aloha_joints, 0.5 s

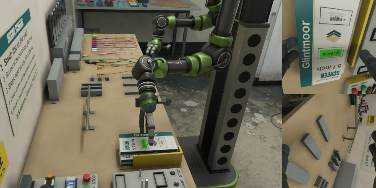R joints -4 -33 126 19 -82 -62, 317 -59 911, 36 80 -47, 19 43 88, 126, tips 0 -75 146, 12 75 146, -12 74 147. L joints 21 -2 99 -56 -76 -107, 428 493 877, 0 34 -94, 0 94 34, 100, tips 0 59 145, 12 -58 147, -12 -58 147. Torso joints 692. Base. Camera 590 1213 1463, -15 -85 -50, -99 15 5
[0.360, -0.032, 1.730, -0.983, -1.326, -1.871, 0.79, 0.000, 0.059, 0.145, 0.012, -0.058, 0.147, -0.012, -0.058, 0.147, -0.071, -0.582, 2.201, 0.339, -1.437, -1.090, 1.00, 0.000, -0.075, 0.146, 0.012, 0.075, 0.146, -0.012, 0.074, 0.147, 0.692, 0.000, 0.000, 0.000]

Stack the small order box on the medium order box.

[0.406, -0.014, 1.710, -0.971, -1.286, -1.894, 0.79, 0.000, 0.059, 0.145, 0.012, -0.058, 0.147, -0.012, -0.058, 0.147, -0.071, -0.582, 2.201, 0.339, -1.437, -1.089, 1.00, 0.000, -0.075, 0.146, 0.012, 0.074, 0.147, -0.012, 0.074, 0.146, 0.692, 0.000, 0.000, 0.000]
